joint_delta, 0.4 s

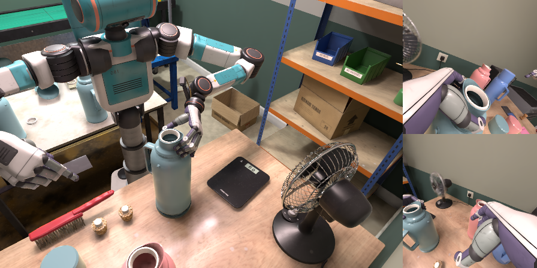R joints 96 78 -71 100 119 -71 15, 475 -298 423, -17 48 -86, 94 34 0, 50, tips 14 0 122, 15 95 121, 6 36 87, -9 32 79, -18 32 70. L joints 66 58 -76 139 20 -40 135, 439 -8 323, 9 -92 -38, -100 -9 -1, 64, tips 15 -1 123, 21 -78 123, 5 -83 123, -13 -90 119, -28 -102 98. Torso joints 524. Camera 957 -268 881, -61 43 -67, 55 83 3

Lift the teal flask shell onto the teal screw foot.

R500500500501500500500499t500500500i500500500m500500500r500500499l500500501 L501502499500506500499485t499495500i500504500m500502500r500501500l500500500
